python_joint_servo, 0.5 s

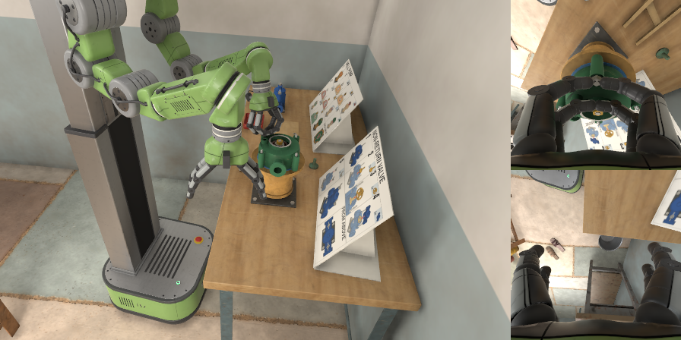R joints 24 -21 91 47 111 158 71, 445 -360 307, 0 -1 -100, 96 28 0, 126, tips 18 -82 142, 18 82 142, -18 82 142, -18 -82 142. L joints -17 -19 46 91 142 128 24, 462 47 213, 22 -20 -96, 65 76 -1, 8, tips 18 12 130, 18 -11 130, -18 -6 128, -18 6 128. Torso joints 830. Base. Camera 619 -922 836, -15 77 -62, 97 23 5
right.servo_j([0.413, -0.374, 1.592, 0.817, 1.934, 2.755, 1.247])
right.gripper.move(0.126)
right.move_thumb(0.018, -0.082, 0.142)
right.move_index(0.018, 0.082, 0.142)
right.move_middle(-0.018, 0.082, 0.142)
right.move_ring(-0.018, -0.082, 0.142)
left.servo_j([-0.300, -0.324, 0.795, 1.586, 2.473, 2.228, 0.416])
left.gripper.move(0.008)
left.move_thumb(0.018, 0.012, 0.130)
left.move_index(0.018, -0.011, 0.130)
left.move_middle(-0.018, -0.006, 0.128)
left.move_ring(-0.018, 0.006, 0.128)
torso.move(0.830)
base.move(0.000, 0.000, 0.000)

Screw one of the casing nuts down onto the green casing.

right.servo_j([0.412, -0.370, 1.590, 0.814, 1.933, 2.754, 1.248])
right.move_thumb(0.018, -0.083, 0.141)
left.servo_j([-0.207, -0.265, 1.039, 1.153, 2.466, 2.536, -0.989])
left.gripper.move(0.000)
left.move_thumb(0.018, 0.006, 0.127)
left.move_index(0.018, -0.001, 0.124)
left.move_middle(-0.018, -0.003, 0.125)
left.move_ring(-0.018, 0.003, 0.126)
